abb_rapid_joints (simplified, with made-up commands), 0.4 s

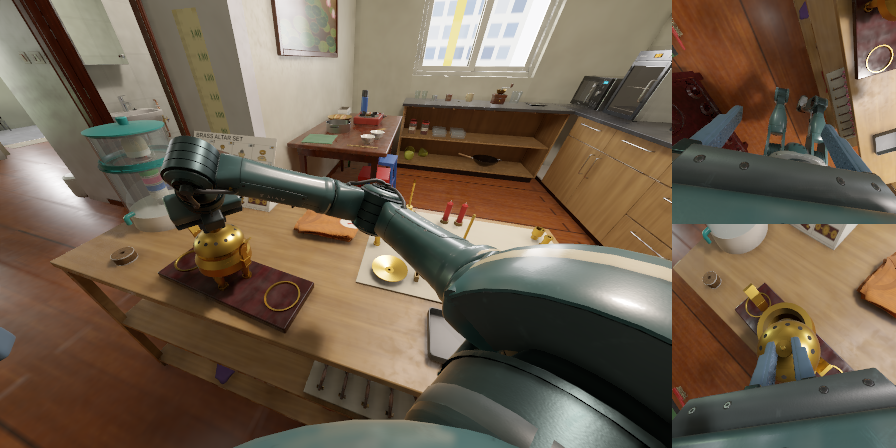R joints 77 22 -63 97 -134 98 62, 570 -76 235, 58 -1 -82, -2 -100 0, 21. L joints 107 43 -64 119 -59 115 -94, 314 160 355, 0 0 -100, 0 -100 0, 110. Torso joints 337. Base. Head -37 36. Camera 99 -53 521, 65 -49 -59, -60 -80 0
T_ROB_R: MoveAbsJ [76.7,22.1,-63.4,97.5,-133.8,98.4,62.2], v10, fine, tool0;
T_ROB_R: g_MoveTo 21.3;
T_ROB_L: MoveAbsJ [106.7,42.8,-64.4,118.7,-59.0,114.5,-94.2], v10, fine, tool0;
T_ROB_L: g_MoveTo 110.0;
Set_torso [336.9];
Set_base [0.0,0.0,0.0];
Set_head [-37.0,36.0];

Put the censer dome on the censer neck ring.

T_ROB_R: MoveAbsJ [77.5,19.6,-64.1,87.5,-134.9,92.8,57.2], v150, fine, tool0;
T_ROB_R: g_MoveTo 13.0;
T_ROB_L: MoveAbsJ [106.8,42.8,-64.4,118.8,-58.9,114.5,-94.1], v10, fine, tool0;
Set_base [-0.1,-0.1,0.0];
Set_head [-36.9,36.1];
